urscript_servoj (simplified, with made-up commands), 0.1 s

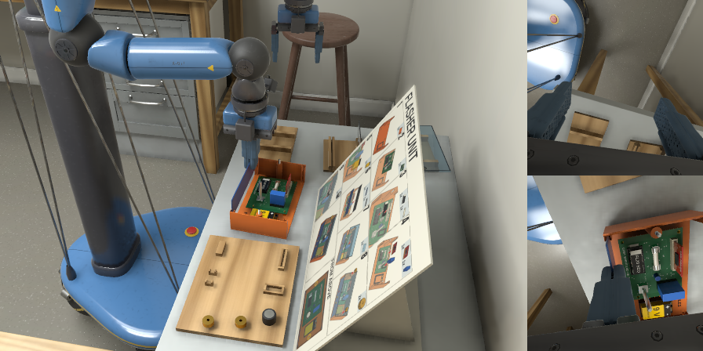R joints -1 -11 105 0 -94 95, 369 -214 71, 0 -1 -100, 100 -9 0, 1. L joints -12 -2 108 0 -106 -71, 412 147 137, 0 0 -100, 99 13 0, 94. Torso joints 807. Base. Camera 542 -1037 695, -14 77 -62, 98 18 0
right: servoj([-0.0111, -0.1890, 1.8314, -0.0080, -1.6381, 1.6667])
right: rq_move(253)
left: servoj([-0.2050, -0.0326, 1.8855, -0.0017, -1.8579, -1.2361])
left: rq_move(0)
set_torso([0.807])
set_base([0.000, 0.000, 0.0000])

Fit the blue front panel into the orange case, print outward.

right: servoj([-0.0115, -0.1885, 1.8141, -0.0087, -1.6202, 1.6678])
right: rq_move(255)
set_base([0.000, 0.000, 0.0003])
